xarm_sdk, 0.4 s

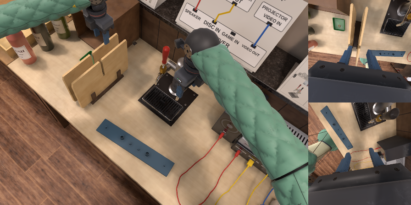R 695 -308 394, 0 0 -100, 85 -53 0, 55. L 853 52 340, 0 0 -100, -47 -89 0, 44. Base. Camera 269 -274 1073, 45 7 -89, 27 -96 6
right.set_servo_cartesian([695.5, -307.7, 394.4, -179.8, -0.1, 58.1])
right.set_gripper_position(429)
left.set_servo_cartesian([853.3, 51.8, 340.2, -179.9, 0.1, -27.7])
left.set_gripper_position(340)
base.move(0.0, 0.0, 0.0)

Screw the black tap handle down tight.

finish()
